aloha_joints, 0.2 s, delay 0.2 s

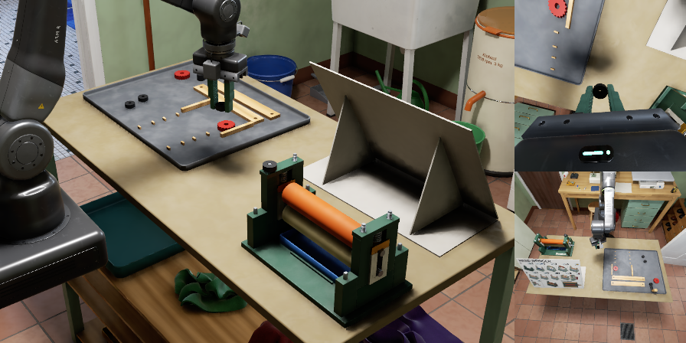R joints -5 29 91 0 60 -21, 520 -21 170, 0 1 -100, 44 -90 0, 26. Torso joints 499. Base. Camera -288 -1275 890, 50 70 -51, 81 -59 -1
[-0.093, 0.514, 1.582, 0.006, 1.042, -0.361, 0.24, 0.499, 0.000, 0.000, 0.000]

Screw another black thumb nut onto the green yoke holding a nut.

[0.123, 0.501, 1.533, 0.002, 1.104, -0.883, 0.00, 0.499, 0.000, 0.000, 0.000]
